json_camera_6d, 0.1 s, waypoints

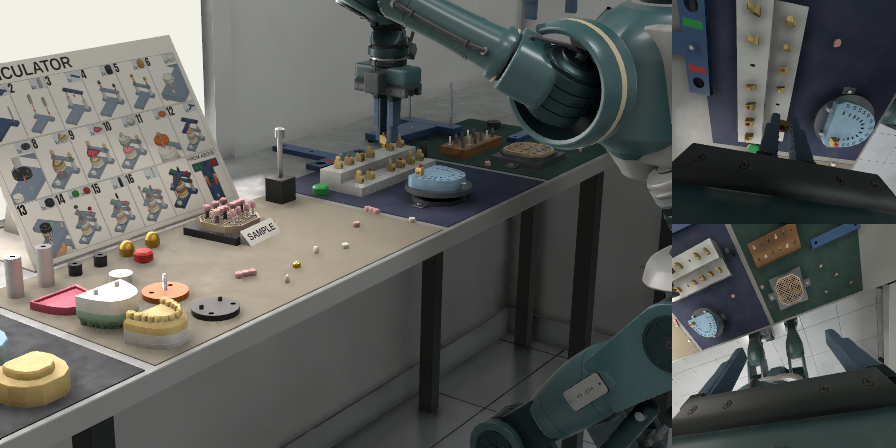R 380 -378 1972, 0 95 31, 71 -22 67, 110. L 88 -155 1934, 0 95 31, 75 21 -63, 13. Base. Camera 553, 0 -95 -31
{"right": {"position": [0.380, -0.378, 1.972], "rotation": [-0.702, -0.225, 0.676, 0.712, -0.220, 0.667], "gripper": 0.110}, "left": {"position": [0.088, -0.155, 1.934], "rotation": [0.661, -0.233, 0.713, 0.750, 0.211, -0.627], "gripper": 0.013}, "base": [0.000, 0.000, 0.000]}

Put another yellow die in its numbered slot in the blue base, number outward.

{"right": {"position": [0.379, -0.378, 1.972], "rotation": [-0.702, -0.225, 0.676, 0.712, -0.220, 0.666], "gripper": 0.110}, "left": {"position": [0.102, -0.153, 1.911], "rotation": [0.860, -0.155, 0.486, 0.510, 0.272, -0.816], "gripper": 0.008}, "base": [0.000, 0.000, 0.001]}
